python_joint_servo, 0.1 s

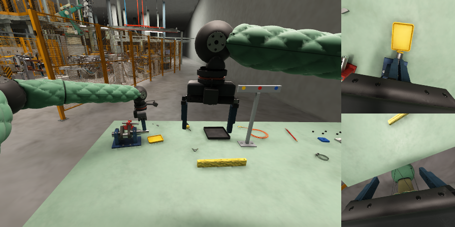R joints 114 33 -83 121 117 -97 91, 543 -13 1165, 0 0 -100, 0 -100 0, 110. L joints 111 42 -118 83 109 -75 -34, 912 312 938, 3 -7 -100, -93 -36 0, 4. Torso joints 560. Camera 156 17 1357, 91 17 -38, 18 -98 0
right.servo_j([1.985, 0.579, -1.443, 2.108, 2.045, -1.687, 1.580])
right.gripper.move(0.110)
left.servo_j([1.929, 0.736, -2.057, 1.447, 1.903, -1.302, -0.595])
left.gripper.move(0.004)
torso.move(0.560)

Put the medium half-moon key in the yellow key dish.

right.servo_j([1.985, 0.580, -1.443, 2.107, 2.045, -1.688, 1.579])
left.servo_j([1.893, 0.802, -1.997, 1.469, 1.954, -1.210, -0.642])
left.gripper.move(0.000)
